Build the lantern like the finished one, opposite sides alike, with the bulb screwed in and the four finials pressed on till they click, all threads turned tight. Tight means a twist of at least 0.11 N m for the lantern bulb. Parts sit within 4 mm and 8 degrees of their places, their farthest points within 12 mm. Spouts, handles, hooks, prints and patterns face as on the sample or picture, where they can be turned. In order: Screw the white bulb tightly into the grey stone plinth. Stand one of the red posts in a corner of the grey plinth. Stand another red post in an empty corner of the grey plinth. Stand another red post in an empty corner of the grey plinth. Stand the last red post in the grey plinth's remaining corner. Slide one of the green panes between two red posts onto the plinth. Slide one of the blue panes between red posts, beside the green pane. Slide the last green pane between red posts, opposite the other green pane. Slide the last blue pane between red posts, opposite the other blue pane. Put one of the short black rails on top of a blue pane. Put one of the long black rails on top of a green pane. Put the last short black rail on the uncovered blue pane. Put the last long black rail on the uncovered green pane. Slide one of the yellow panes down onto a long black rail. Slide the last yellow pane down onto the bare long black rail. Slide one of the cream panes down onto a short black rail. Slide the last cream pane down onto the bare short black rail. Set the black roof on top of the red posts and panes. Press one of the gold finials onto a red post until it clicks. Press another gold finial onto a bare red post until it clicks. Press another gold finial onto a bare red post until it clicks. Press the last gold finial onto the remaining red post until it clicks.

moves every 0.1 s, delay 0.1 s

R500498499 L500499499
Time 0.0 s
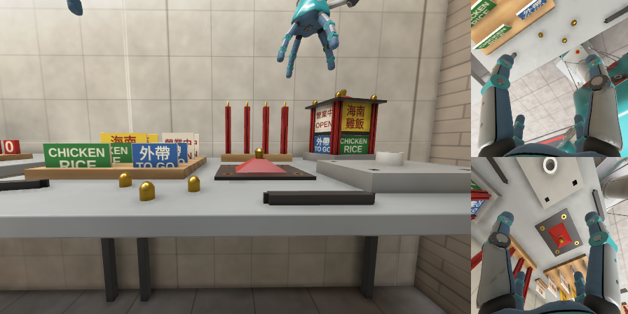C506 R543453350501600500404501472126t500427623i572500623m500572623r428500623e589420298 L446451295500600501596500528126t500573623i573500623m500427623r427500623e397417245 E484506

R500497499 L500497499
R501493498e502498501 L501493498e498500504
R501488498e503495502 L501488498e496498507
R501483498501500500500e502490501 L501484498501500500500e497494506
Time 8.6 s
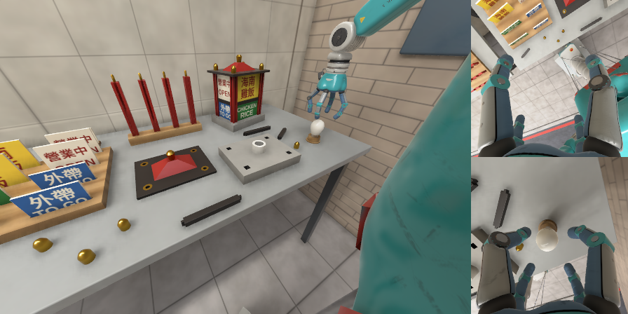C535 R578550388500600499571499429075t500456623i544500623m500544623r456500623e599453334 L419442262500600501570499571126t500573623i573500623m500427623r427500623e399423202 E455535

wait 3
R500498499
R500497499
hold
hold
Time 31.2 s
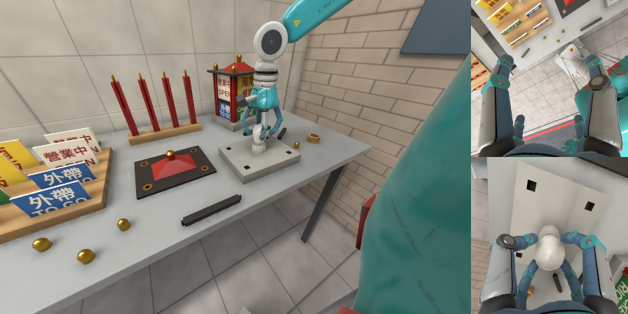C535 R519553356501600500479500598051t500468622i532500623m500532623r467500622e577458346 L419442262500600501570499571126t500573623i573500623m500427623r427500623e399423202 E455535

R501499500500448500500
R500499499500449500500t500501500i498500500m500498500r501500500
R500499499500465500500i497500499m500497499r502500500
R501499500500485500500t500505499i491500498m500491498r509500498
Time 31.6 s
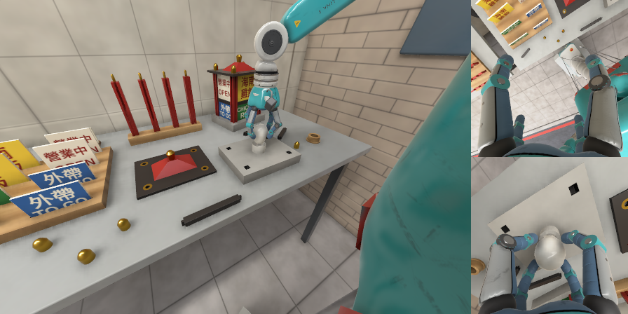C535 R519553356500600500418500558050t500468622i531500623m500532623r468500622e578459346 L419442262500600501570499571126t500573623i573500623m500427623r427500623e399423202 E455535

Rt500500501i500500501m500500501r500500501
R500499500t500505499i493500498m500493498r507500498
Rt500507498i488500496m500489496r510500497
Rt500511496i483500494m500484494r515500495
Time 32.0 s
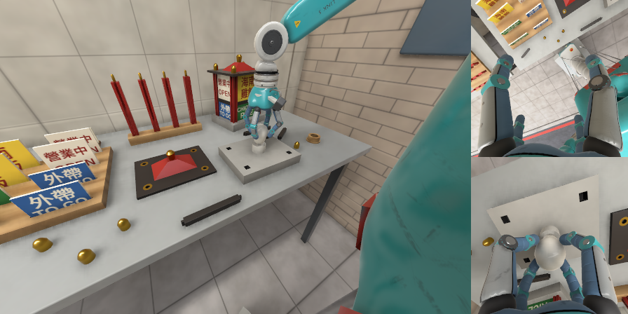C535 R519553356500600500415500552042t500472622i528500622m500527622r473500622e578459346 L419442262500600501570499571126t500573623i573500623m500427623r427500623e399423202 E455535

Rt500511496i481500493m500482493r516500494
hold
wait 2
R501498499500522500500e499497500
R501498499500544500500i482500492
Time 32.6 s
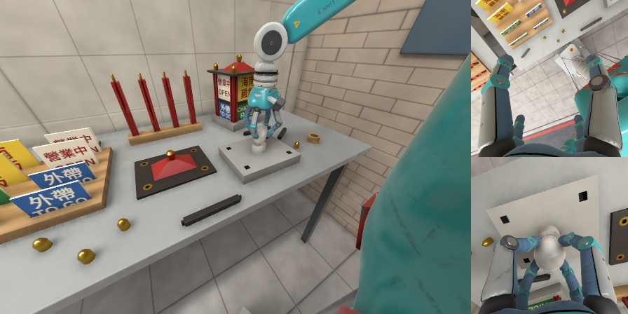C535 R519553356500600500417500556039t500474622i526500622m500526622r475500621e577458346 L419442262500600501570499571126t500573623i573500623m500427623r427500623e399423202 E455535

R501498499500552500500
R501498500500552500500
R501498500500552500500e499499500
R501498500500553500500
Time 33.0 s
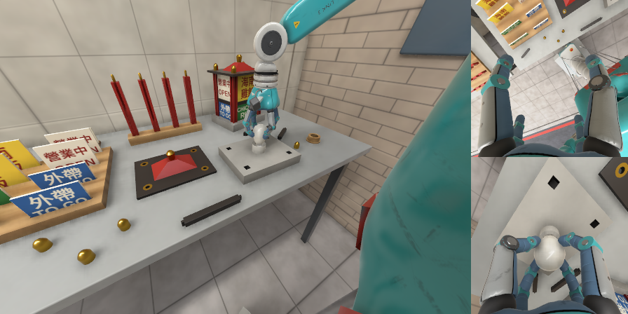C535 R519553356501600500478500598039t500474622i526500622m500525622r475500621e577459346 L419442262500600501570499571126t500573623i573500623m500427623r427500623e399423202 E455535

R501498500500553500500
R501498500500552500500
R500498500500552500500e500498500
R500498500500553500500
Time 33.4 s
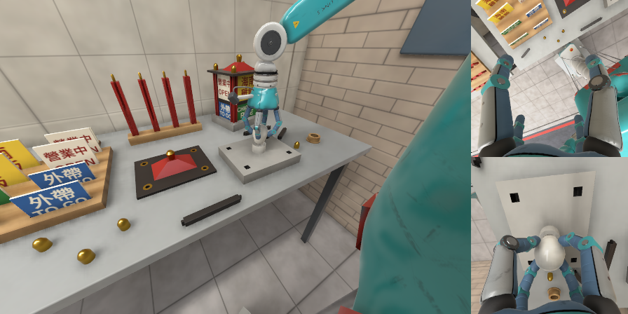C535 R519553356501600499553500585038t500474622i526500622m500525622r475500621e577459346 L419442262500600501570499571126t500573623i573500623m500427623r427500623e399422202 E455535

R500498500500553500500
R501497500501552500500
R501497500501552500500
R500497500500553501500e499499500
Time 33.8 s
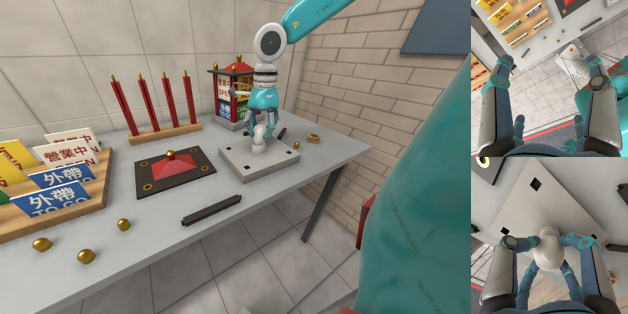C535 R519554356501600499597499523039t500473622i526500622m500525622r474500621e578459346 L419442262500600501570499571126t500573623i573500623m500427623r427500623e399423202 E455535

R501497500500553501500
R501497500500552500500
R501497500500552500500
R501497500500552500500e501498499
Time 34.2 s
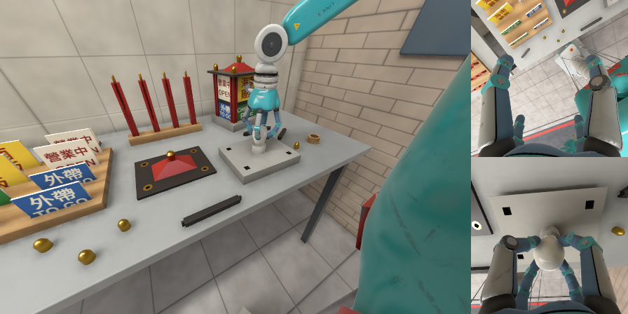C535 R519554356500600499586500448039t500474622i526500622m500525622r474500621e578460346 L419442262500600501570499571126t500573623i573500623m500427623r427500623e398423202 E455535

R501497500500553500500
R501497501500553500500
R501497501500552500500
R501497500500552500500e500497500
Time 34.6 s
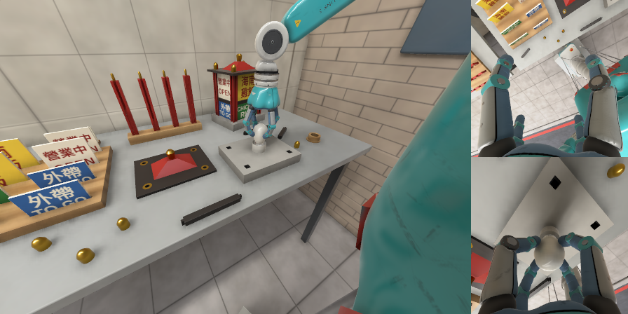C535 R519553356499600499524499403039t500474622i526500622m500526622r474500622e578459346 L419441262500600501570499571126t500573623i573500623m500427623r427500623e399422202 E455535

R501497500500553500500
R501496500500553500500
R501496500500553500500
R501496500500552500500
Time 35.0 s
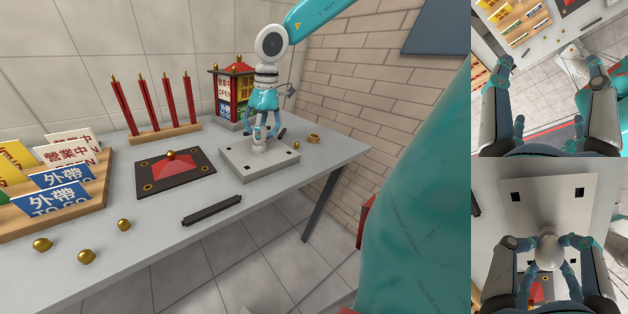C535 R518554356499600500458499409039t500474622i526500622m500526622r474500622e578459346 L419442262500600501570499571126t500573623i573500623m500427623r427500623e399423202 E455535

R501496500500552500500e499498500
R501496500500549500500e499497500
R501496500500531500500
R501496500500512500500
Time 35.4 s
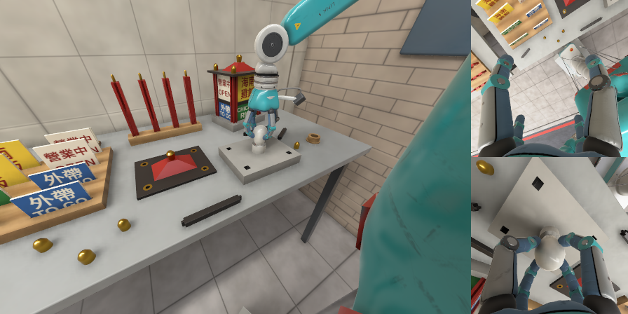C535 R518554356499600500405500469039t500474622i526500622m500526622r474500622e578459346 L419442262500600501570499571126t500573623i573500623m500427623r427500623e399423202 E455535

hold
hold
Rt500507497i486500495m500487495r512500495
Rt500503499i495500499m500495499r504500499
Rt500499500i501500500m500501500r499500500
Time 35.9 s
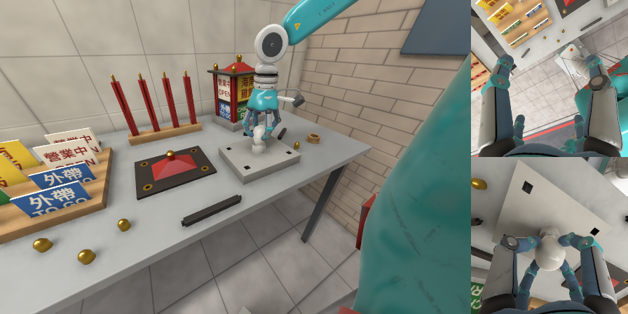C535 R518554356499600500404500474039t500474622i527500622m500526622r474500622e578459346 L419442262500600501570499571126t500573623i573500623m500427623r427500623e399423202 E455535

Rt500498500i502500500m500502500r498500500
Rt500497500i502500500m500502500r497500500
hold
Rt500499500i501500499
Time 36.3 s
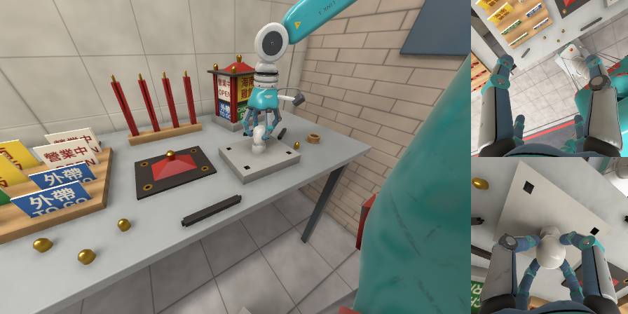C535 R519554356499600501404500473045t500470622i530500623m500529623r471500622e578459346 L419442262500600501570499571126t500573623i573500623m500427623r427500623e398423202 E455535

hold
R501499499500496500500
R501499499500478500500
R501499499500459500500
R501499499501450500500
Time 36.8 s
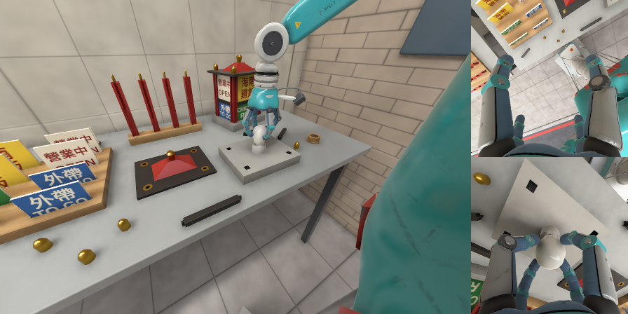C535 R519554356499600500412500453045t500470622i530500622m500529623r471500622e578459346 L419442262500600501570499571126t500573623i573500623m500427623r427500623e398423202 E455535

R501499500501448500500
R500498500500448500500e499497500
R500498500500448500500t500499500i501500501m500501500r499500500
R500498499501447500500
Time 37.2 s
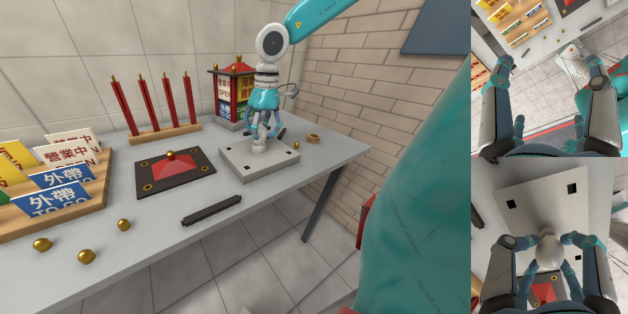C535 R519553356499600500469499405046t500470622i530500622m500530623r471500622e578459346 L419442262500600501570499571126t500573623i573500623m500427623r427500623e399423202 E455535

R501499499501447500500m500502500r498500501
R501499499500448500500t500498501i501500501r498500501
R501499500500448499500m500502500r498500501e496499501
R500499500501448500500i501500500
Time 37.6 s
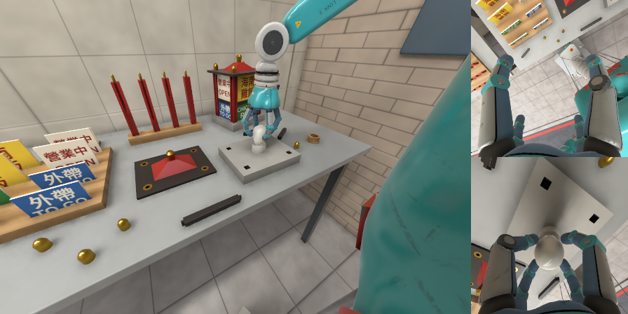C535 R519553356499600499545499411049t500469623i532500623m500531623r469500623e578459346 L419442262500600501570499571126t500573623i573500623m500427623r427500623e399423202 E455535

R500498500501448500500r499500500
R501498499500448500500r499500500
R500498499500447500500
R500499500500447500500e499497500
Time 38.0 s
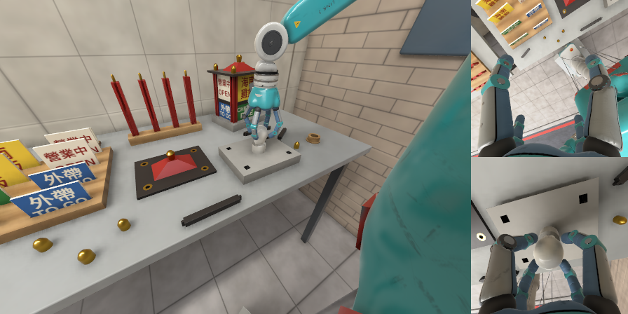C535 R519553356500600499595500468051t500468623i532500623m500532623r468500623e578459346 L419442262500600501570499571126t500573623i573500623m500427623r427500623e399423202 E455535

R500499500500448500500
R500498500500448500500
R501499499500448500500
R501499499501448500500
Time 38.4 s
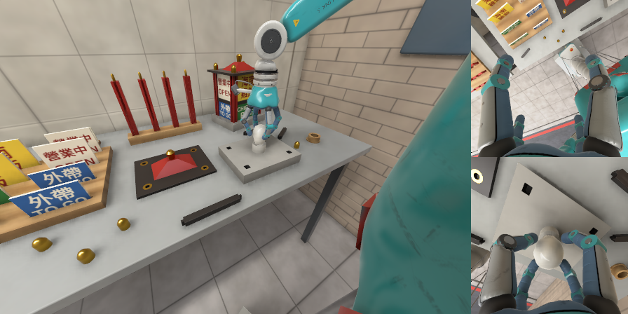C535 R519553356501600499590500544051t500468623i532500623m500532623r468500623e578458346 L419442262500600501570499571126t500573623i573500623m500427623r427500623e399422202 E455535

R500499499501448500500e499497500
R500499499500447500500
R500498499500447500500
R501498500500448500500
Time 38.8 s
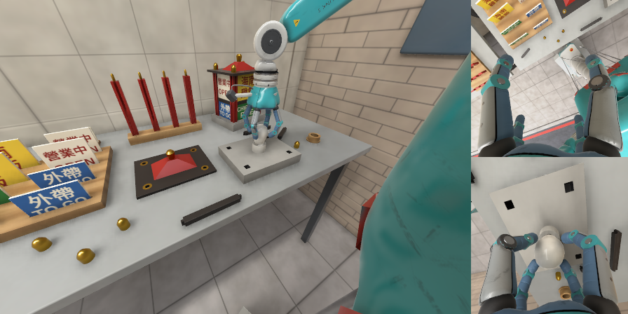C535 R519553356501600500542500591051t500468623i532500623m500532623r468500623e577458346 L419441262500600501570499571126t500573623i573500623m500427623r427500623e399422202 E455535

R501499500500448500500
R501499500500448500500e500497500
R500499500501448500500
R500498499501448500500
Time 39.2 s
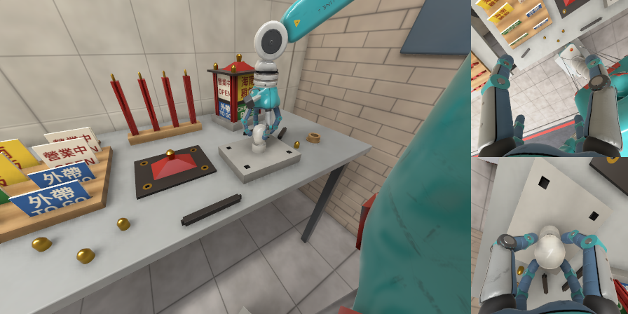C535 R519553356500600500458500591051t500468623i532500623m500532623r468500623e577458346 L419442262500600501570499571126t500573623i573500623m500427623r427500623e399422202 E455535

R501499499500451499500t500503500i497500500m500498500r503500500
R501500500500469499500t500504499i495500499m500495499r506500499
R500502499500489500500t500502500i498500500m500498500r502500500
R500501499t500505499i493500499m500493499r507500499
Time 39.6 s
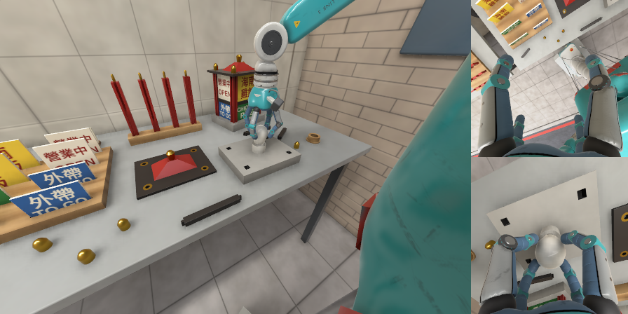C535 R519554356501600501416500554046t500471623i530500622m500530622r471500623e577459346 L419442262500600501570499571126t500573623i573500623m500427623r427500623e399423202 E455535

R501500499500500500500t500509497i487500496m500487496r513500496
Rt500502501i501500501m500498501r503500501
Rt500501500i497500500m500498500r502500500
Rt500507498i489500497m500489497r511500497
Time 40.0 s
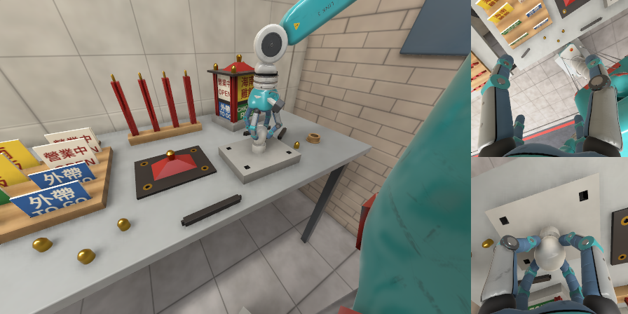C535 R519554356500600501416500554042t500472623i529500623m500528623r473500623e577459346 L419442262500600501570499571126t500573623i573500623m500427623r427500623e399423202 E455535

Rt500513495i480500492m500481492r519500492
R501499500500504500500t500514494i479500491m500480491r520500491
R501499500500522500500
R501498500500541500500t500512495
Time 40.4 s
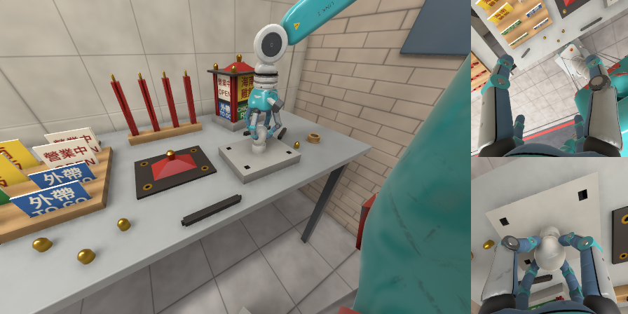C535 R519554356501600501424500565039t500474622i527500622m500526622r475500622e577459346 L419442262500600501570499571126t500573623i573500623m500427623r427500623e399423202 E455535

R500498500500550500500e499497500
R500498500500552501500
R500498500500553501500
R500498500500553500500
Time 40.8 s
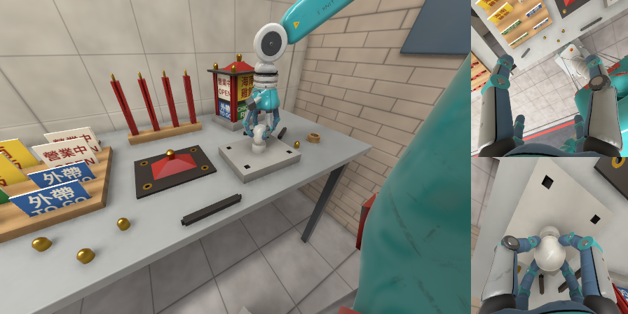C535 R519554356501600500489500599039t500474622i527500622m500526622r475500622e577458346 L419441262500600501570499571126t500573623i573500623m500427623r427500623e399422202 E455535

R500498500500553500500
R500498500500553500500e500497500
R501498500500552500500
R501498500500552500500
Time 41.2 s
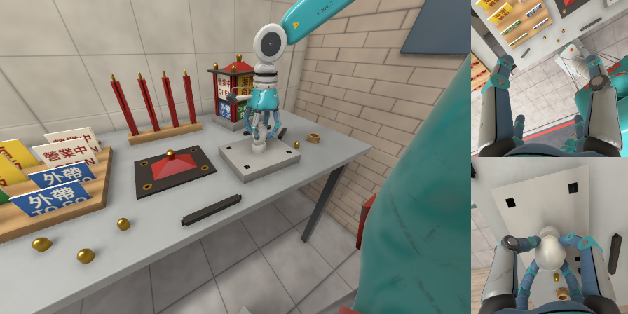C535 R519554356501600499562500578039t500474622i527500622m500526622r475500622e577459346 L419442262500600501570499571126t500573623i573500623m500427623r427500623e399422202 E455535

R501498500500553500500
R501497501500553500500
R501497501501553500500
R501497501501553500500e499498500
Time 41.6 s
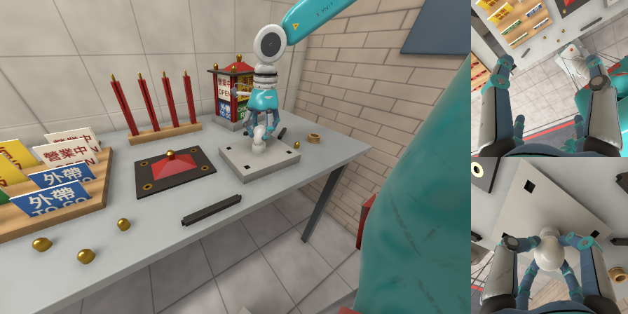C535 R519554356501600499599500511039t500474622i526500622m500526622r475500623e577460346 L419442262500600501570499571126t500573623i573500623m500427623r427500623e399422202 E455535

R501497500500553500500
R501497501500553500500
R501497501500552500500
R501497500500552500500
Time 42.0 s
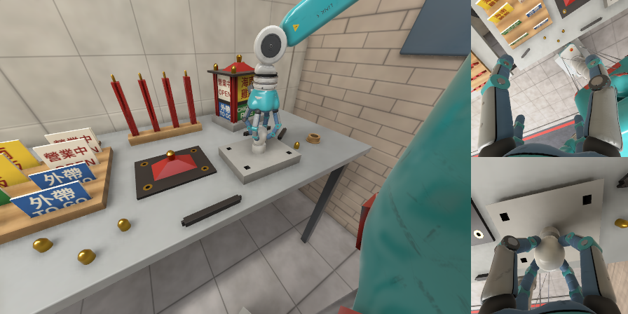C535 R518555356500600499579499438039t500474622i526500622m500526622r475500623e578460346 L419442262500600501570499571126t500573623i573500623m500427623r427500623e399423202 E455535

R501497500501553500500e502496499
R501497500501553500500
R501497500500553500500
R502497500500552501500
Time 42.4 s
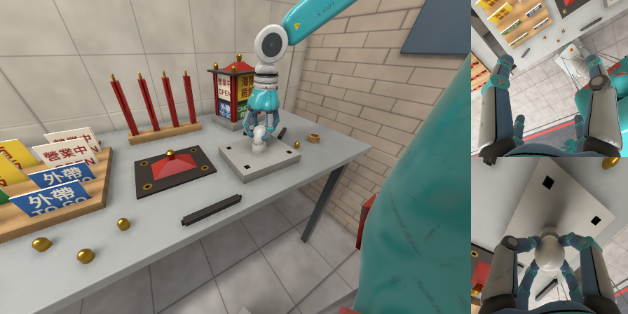C535 R518554356499600500512500401039t500474622i526500622m500526622r475500623e578459346 L419442262500600501570499571126t500573623i573500623m500427623r427500623e399422202 E455535

R502496500500546500500
R501496500500540500500e499497500
R501496500500532500500
R501496500500523500500
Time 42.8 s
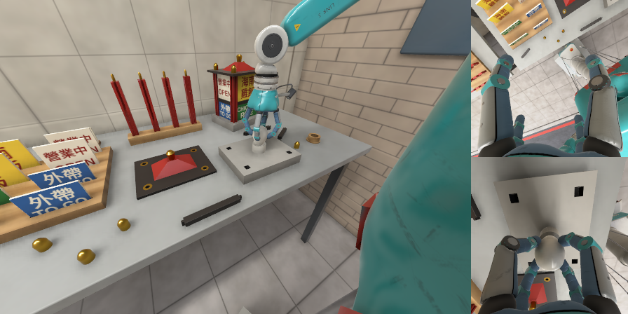C535 R518555356499600500454500411039t500474622i526500622m500526622r475500623e578459346 L419442262500600501570499571126t500573623i573500623m500427623r427500623e399423202 E455535

R501496500500513500500
hold
hold
Rt500509497i485500494m501486495r515500494
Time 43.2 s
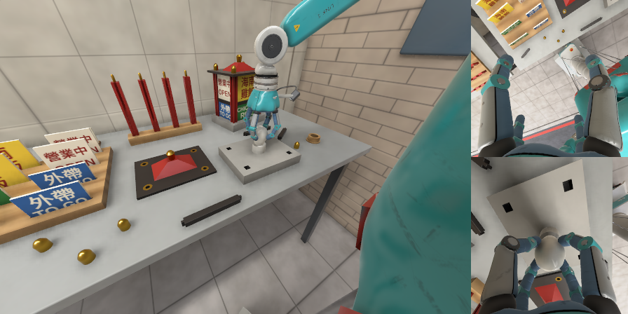C535 R518555356499600500444500417039t500474622i527500622m500526622r474500623e578460346 L419442262500600501570499571126t500573623i573500623m500427623r427500623e399423202 E455535

Rt500503499i495500498m500495498r505500498
Rt500499500i501500500m500501500r499500500
Rt500498500i502500500m500502500r498500500
Rt500497500i503500500m500502500r497500500
R501498499t500496500i504500500m500503500r496500500
Rt500495500i505500500m500505500r494500500
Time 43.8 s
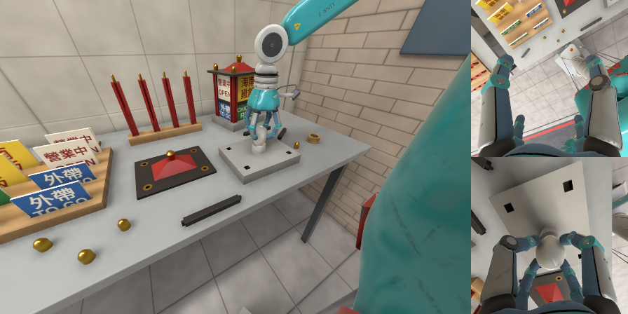C535 R519554356499600500444500417045t500471623i530500623m500529623r472500623e578459346 L419442262500600501570499571126t500573623i573500623m500427623r427500623e399423202 E455535

Rt500495500
Rr496500500
hold
R500498499i501500500
R500490499
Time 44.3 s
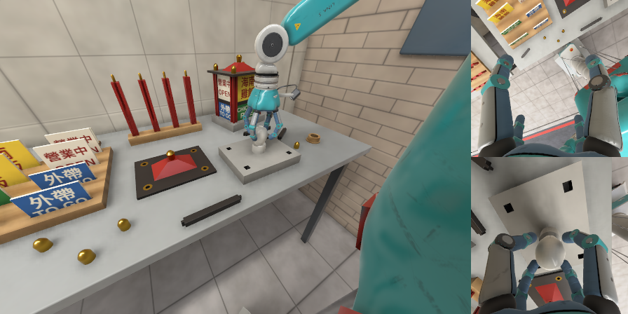C535 R519554356499600500444500417055t500466623i534500623m500534623r466500623e578459346 L419442262500600501570499571126t500573623i573500623m500427623r427500623e399423202 E455535

R501482499
R501478500
R501480500
R500487499
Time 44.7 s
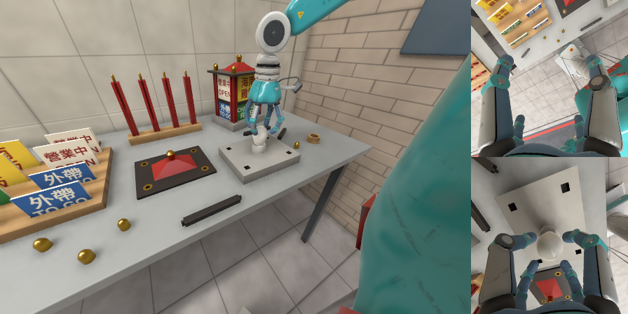C535 R519547356499600500444500417055t500466623i534500623m500534623r466500623e581456344 L419442262500600501570499571126t500573623i573500623m500427623r427500623e398423202 E455535

hold
hold
hold
B500500498
B500500493
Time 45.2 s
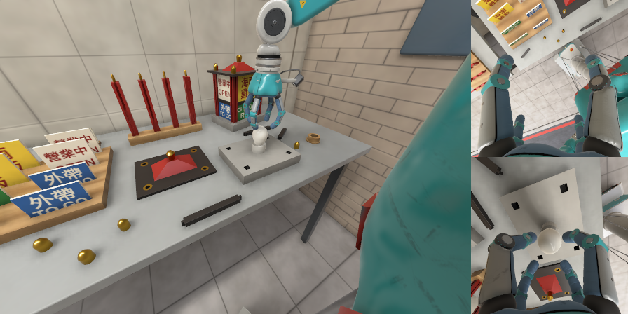C535 R519545356499600500444500417055t500466623i534500623m500534623r466500623e581456344 L419442262500600501570499571126t500573623i573500623m500427623r427500623e399423202 E455535

B500500485
B500500476
R502498499 B500499469
B500498463
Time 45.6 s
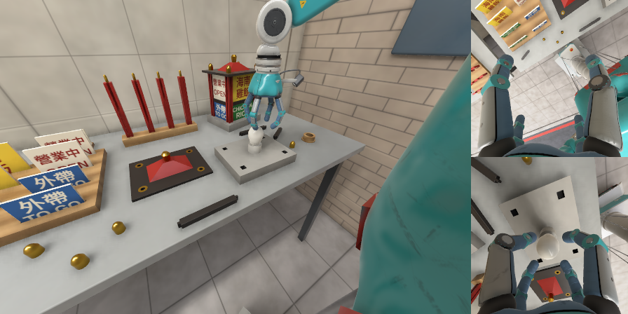C535 R519545356500600500444500417055t500466623i534500623m500534623r466500623e583456343 L419442262500600501570499571126t500573623i573500623m500427623r427500623e398423203 E455535

R501499500 L500499501 B500497456
B500496449
B500494444
R501499500 L501499500 B500492439
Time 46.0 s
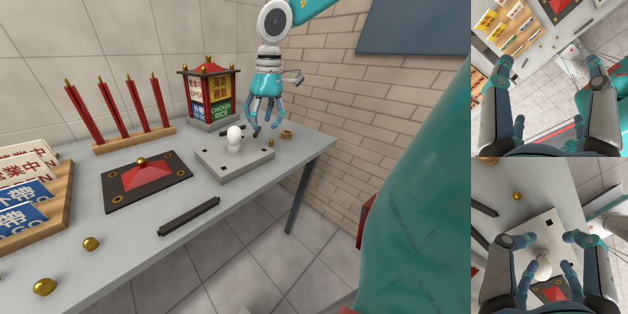C535 R519545356499600500444500417055t500466623i534500623m500534623r466500623e584456342 L419442263500600501570499571126t500573623i573500623m500427623r427500623e398423204 E455535

B500490435
B500488431
B500486428
B500484425
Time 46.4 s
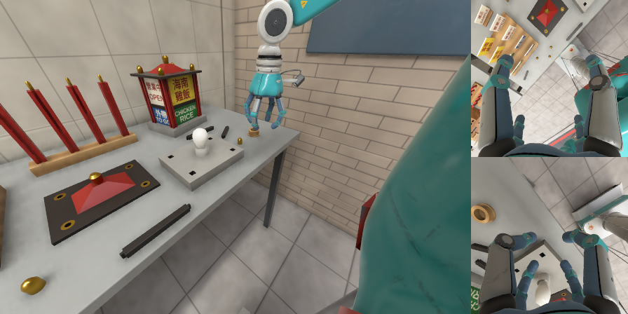C535 R519546356499600500444500417055t500466623i534500623m500534623r466500623e581456344 L420442263500600501570499571126t500573623i573500623m500427623r427500623e399423202 E455535

B500481424
R501499501 B500479422
L501499500 B501476419
L501499501 B502473417
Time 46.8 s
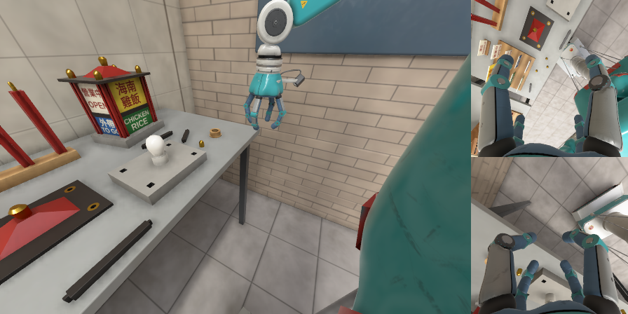C535 R519545356499600500444500417055t500466623i534500623m500534623r466500623e585456341 L420442263500600501570499571126t500573623i573500623m500427623r427500623e398423206 E455535

B504471419
B505468423
L500499500 B506466433
B506463442
